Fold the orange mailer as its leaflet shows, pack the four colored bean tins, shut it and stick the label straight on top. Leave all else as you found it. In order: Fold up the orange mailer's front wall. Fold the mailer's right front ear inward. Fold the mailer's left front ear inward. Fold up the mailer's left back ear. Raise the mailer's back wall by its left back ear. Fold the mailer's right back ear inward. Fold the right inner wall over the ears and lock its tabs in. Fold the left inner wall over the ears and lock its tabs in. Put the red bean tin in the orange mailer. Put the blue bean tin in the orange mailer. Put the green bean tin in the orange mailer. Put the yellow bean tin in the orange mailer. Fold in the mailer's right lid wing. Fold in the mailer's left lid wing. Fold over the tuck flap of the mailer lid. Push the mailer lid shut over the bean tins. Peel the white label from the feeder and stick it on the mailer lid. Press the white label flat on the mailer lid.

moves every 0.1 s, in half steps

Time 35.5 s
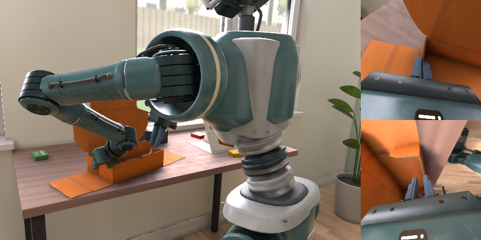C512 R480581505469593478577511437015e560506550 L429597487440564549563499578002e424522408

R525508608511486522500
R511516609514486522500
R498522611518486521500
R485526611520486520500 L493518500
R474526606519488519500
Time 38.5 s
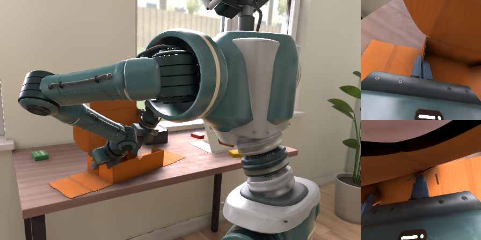C512 R456596524461590517566515574000e536505542 L429597487440564549562499578002e424522408

R478498507502488493500
R494484499500494497500
R511464494499498498500
R540450500492500493500
R566444511486500485500
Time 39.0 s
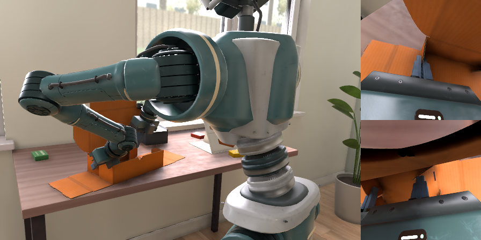C512 R459589524464592514563514576000e538500542 L429597487440563548562499578002e424522408

R582462534483500480500
R589486556482500479500
R587506570483504480500e579502523
R583514575482508483500e573510518
R580522578482516483500e565516514
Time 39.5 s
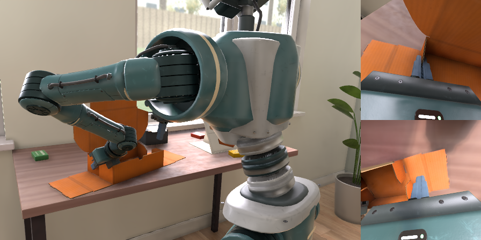C512 R485585541482598498569515571000e559497549 L429597487440563549563499578002e424522408

R576528578484522485500e556530511
R568534574486522485500e546540508
R559538563489518488500
R541540545492512493500
R520538527
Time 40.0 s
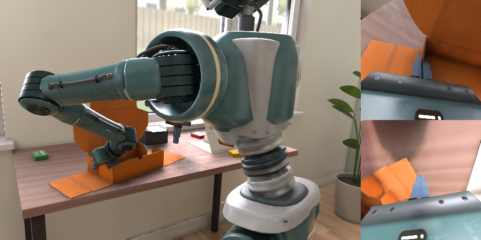C512 R500594556490599489581514557000e571505551 L429597487440563549563499578002e424522408

R507524512
hold
hold
hold
hold
R495518496 L493518500510498510500
